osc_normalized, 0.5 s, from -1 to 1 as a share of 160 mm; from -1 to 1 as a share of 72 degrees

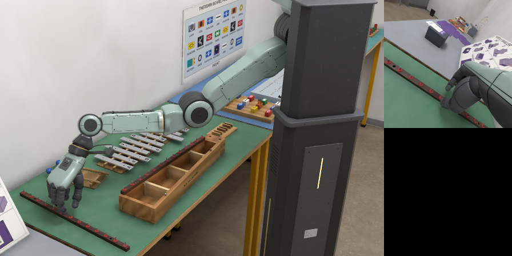R -5 756 54, 0 0 -100, -62 78 0, 11, tips 19 35 149, 21 78 150, 8 52 89, -14 48 79. Base. Camera -1387 787 994, 86 -26 -44, -28 -96 3

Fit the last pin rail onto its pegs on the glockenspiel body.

[0.000, 0.003, -0.081, 0.000, 0.000, 0.000, 0.81, 0.000, 0.000, 0.000, 0.000, 0.000, 0.000, 0.000, 0.000, 0.000, 0.000, 0.000, 0.000, 0.000, 0.000, 0.000]
